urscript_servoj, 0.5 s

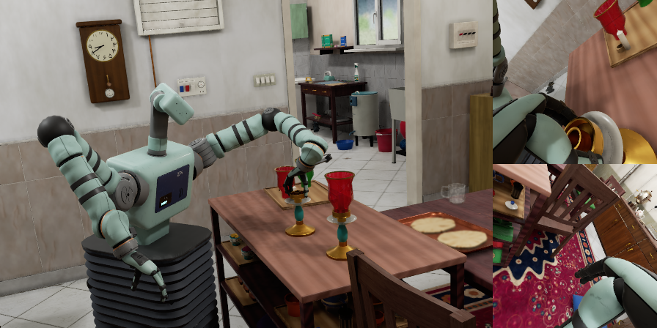R joints 20 145 -51 135 42 0 84, 353 -436 83, -9 1 -100, 100 1 -9, 81, tips 13 -10 103, 18 89 104, 3 90 105. L joints 119 63 -108 87 -100 134 -24, 482 265 145, 0 0 -100, 97 -26 0, 47, tips 17 -8 105, 17 -67 105, 3 -68 105. Torso joints 158. Base. Camera 1194 -1358 683, -48 85 -23, 88 47 -9
servoj([0.3419, 2.5351, -0.8864, 2.3531, 0.7269, 0.0072, 1.4712]) # right
rq_move(0) # right
set_thumb([0.013, -0.010, 0.103]) # right
set_index([0.018, 0.089, 0.104]) # right
set_middle([0.003, 0.090, 0.105]) # right
servoj([2.0779, 1.1001, -1.8891, 1.5247, -1.7458, 2.3439, -0.4249]) # left
rq_move(106) # left
set_thumb([0.017, -0.008, 0.105]) # left
set_index([0.017, -0.067, 0.105]) # left
set_middle([0.003, -0.068, 0.105]) # left
set_torso([0.158])
set_base([0.000, 0.000, 0.0000])

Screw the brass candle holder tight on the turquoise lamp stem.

servoj([0.3455, 2.5382, -0.8893, 2.3550, 0.7264, 0.0095, 1.4707]) # right
servoj([2.2712, 1.0740, -2.0435, 1.8617, -2.0440, 2.1579, -1.0015]) # left
rq_move(148) # left
set_thumb([0.009, -0.023, 0.103]) # left
set_index([0.018, -0.061, 0.105]) # left
set_middle([0.004, -0.066, 0.105]) # left
set_base([0.000, 0.000, -0.0001])
